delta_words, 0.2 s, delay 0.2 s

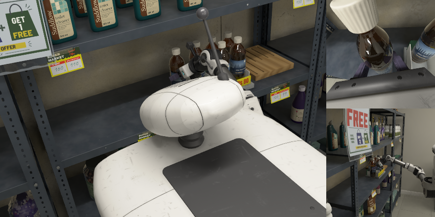R -7 735 1393, -57 57 59, 72 -1 70, 60. Base. Camera 1881, -5 54 84, 100 10 0

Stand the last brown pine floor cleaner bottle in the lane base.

R right 15 up 25 away 15 cw 30 close 10 B500500500
